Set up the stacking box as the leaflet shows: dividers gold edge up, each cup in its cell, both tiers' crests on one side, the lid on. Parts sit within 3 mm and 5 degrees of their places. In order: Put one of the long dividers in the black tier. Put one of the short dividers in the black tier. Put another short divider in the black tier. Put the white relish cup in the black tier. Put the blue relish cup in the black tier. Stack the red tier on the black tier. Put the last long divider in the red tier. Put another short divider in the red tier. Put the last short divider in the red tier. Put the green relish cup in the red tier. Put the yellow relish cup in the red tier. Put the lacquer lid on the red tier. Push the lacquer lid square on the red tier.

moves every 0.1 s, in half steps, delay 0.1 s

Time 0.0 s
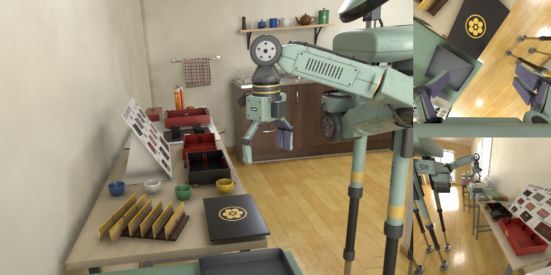C515 R532566442499600500577501564120e615539434

hold
B503503500
B510510500
B520519500
B529528500
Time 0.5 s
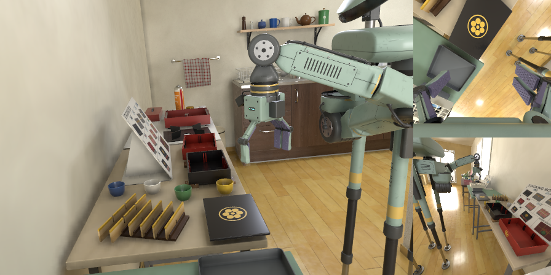C515 R529565440498600499577502564120e614539433

B534533500
B536535500
B535534500
B530528500
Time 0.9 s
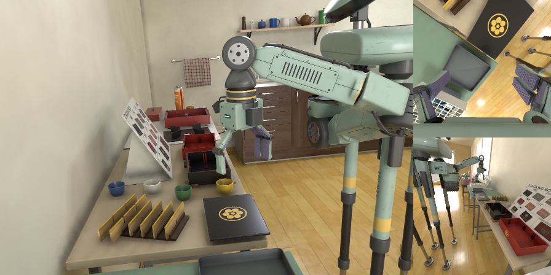C515 R514566426499600499577501564120e600539420

B522521500
B512511500
hold
hold
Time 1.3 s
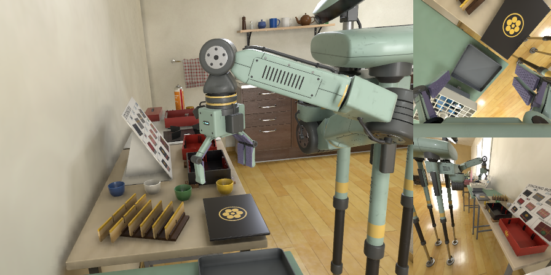C515 R505566418499600500577501564120e589539411

hold
hold
hold
hold
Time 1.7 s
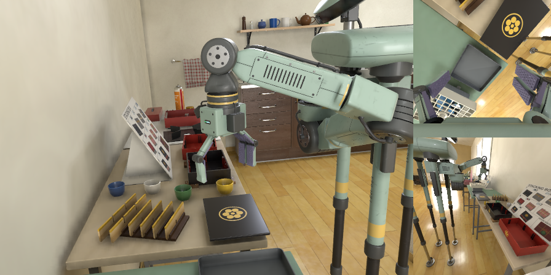C515 R506566419499600500577501564120e590539412

R487504509503502500460e493486505
R469512519506506501460e484476509
R452516529510512503460e467490501
R442520536515518504460
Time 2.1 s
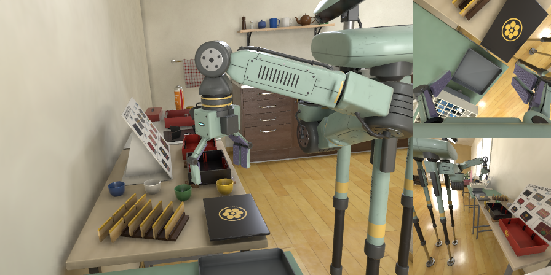C515 R501568422499600502579500562114e588536413

R434524541521524505460
R429526545523528506460
R429526545523528506460
R429526545523528506460e430536498
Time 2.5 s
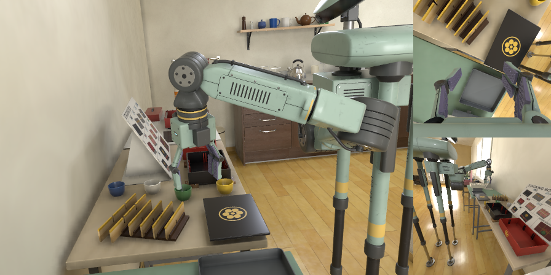C515 R487572431497598518589494546079e575542410

R429526545523528506460
R430524547522528507460
R430526547522528507463
R427526546523528506500
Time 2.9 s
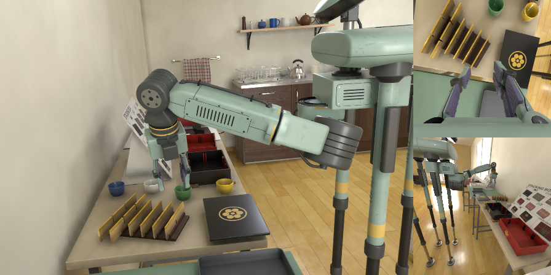C515 R472578441500594535596491525042e559550411

R426526547523528506500e417538524
R427526546525528507500e420532529
R429526545525528507500
R429526545523528506500
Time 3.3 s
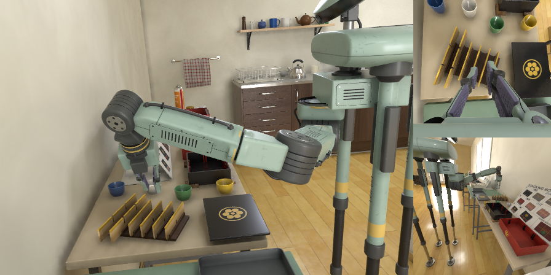C515 R456583450506586551600492502019e541558416

R430526547522526507500
R432528545522526507500
R439530538519522506500
R445532533515518504500
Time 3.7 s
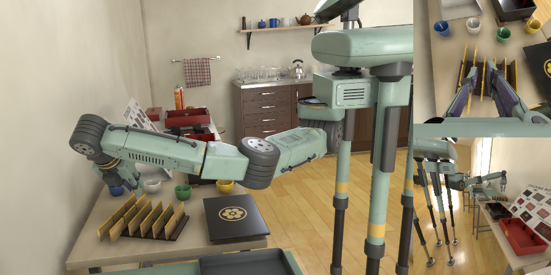C515 R442589460514577563598497481019e522565427

R464530522510512503500
R482526513
R494516502
R497504500
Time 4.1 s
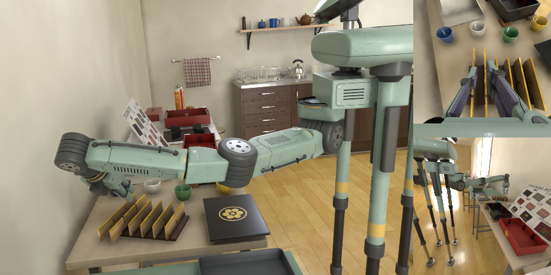C515 R435595464518573566596500474019e512568438

hold
hold
hold
R508514497
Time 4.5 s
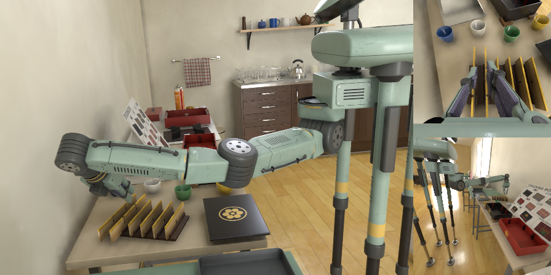C515 R435595464518573566597500474019e512568438

R514528495500498500500e523512474
R514540495
R508544497
R502542499
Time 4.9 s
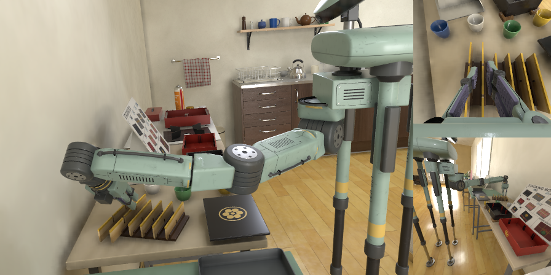C515 R437602463517573566597500475019e515570434

R500532500
R500518500
hold
hold
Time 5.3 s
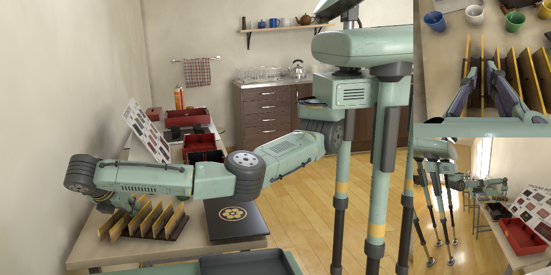C515 R437607463517573566597500475019e516574433

R500500500500500500481
hold
hold
hold
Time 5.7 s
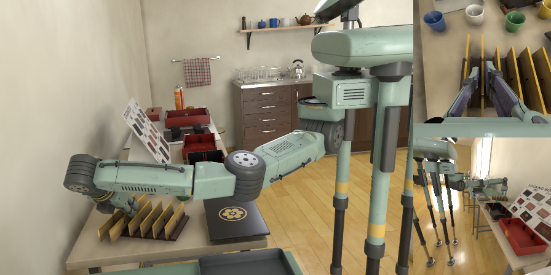C515 R437607463517573566597500475009e516574433

hold
hold
hold
hold
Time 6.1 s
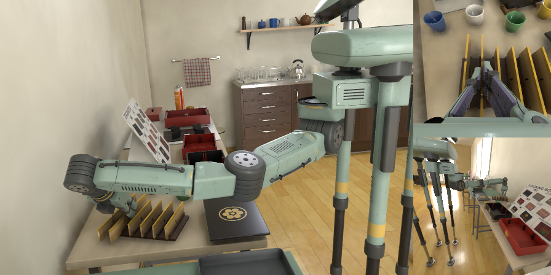C515 R437607463517573566597500475003e516574433

hold
hold
hold
hold
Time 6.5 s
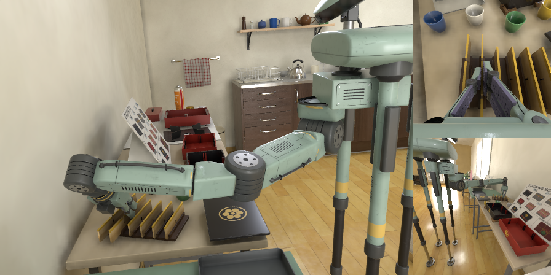C515 R437607463517573566597500475003e516574433

R500482500
R500464500
R501442502
R506434508
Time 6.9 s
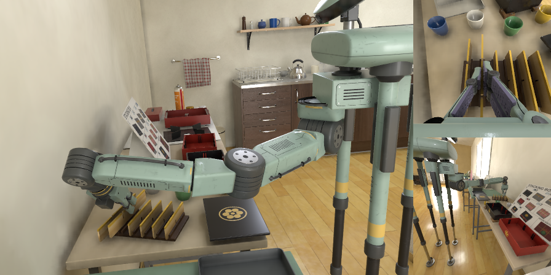C515 R437602463517573566597500475003e516573433

R522442536499496498500
R541456566499494498500e546494458
R554472584500492500500
R559484591500490500500
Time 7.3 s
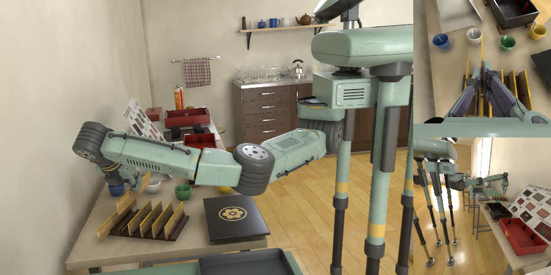C515 R444591473515574565598500478003e520569429

R557494592502488499500
R558498594502488499500e538514471
R558500594502488499500
R558500594502490499500
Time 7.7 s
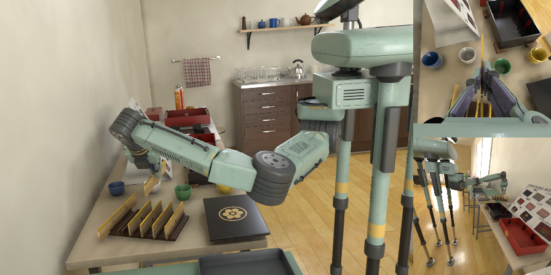C515 R456590493509575566599500487003e529572421

R559498595500490500500
R559500595500488500500e513494491
R558500594500488500500e508488494
R557500592502490499500e500486500
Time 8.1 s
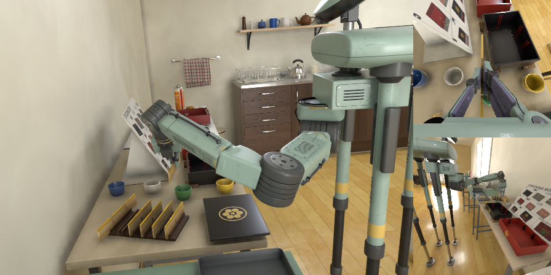C515 R468589513503575566600500495003e533572419

R558502594500490500500e492482506
R558502594500488500500e489476508
R557500592500488500500e481464515
R556502590500490500500e477460519
